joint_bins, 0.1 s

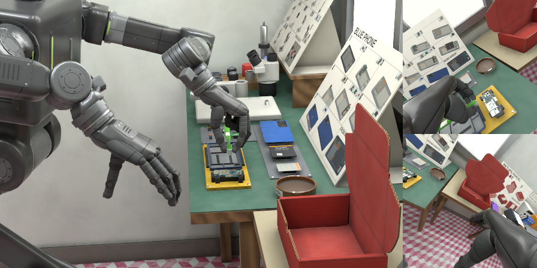R joints 41 110 -43 134 -112 43 -133, 375 -392 868, 0 0 -100, 100 0 0, 96, tips 15 -12 123, 21 106 124, 4 106 125, -13 107 122, -28 104 102. L joints 81 15 -81 107 38 -93 92, 490 -46 819, -1 -14 -99, -100 -8 2, 8, tips 15 -33 124, 24 -57 125, 6 -55 125, -10 -43 56, -22 -41 51. Torso joints 193. Base. Camera 649 -1332 1329, -16 92 -35, 99 15 -5

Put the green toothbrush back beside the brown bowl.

128 128 128 128 128 128 128 255 128 128 128 128 128 128 128 128 128 128 128 128 128 128 128 131 133 132 134 133 123 128 0 128 128 128 128 128 128 128 128 128 128 128 128 128 128 128 128 128 128 128
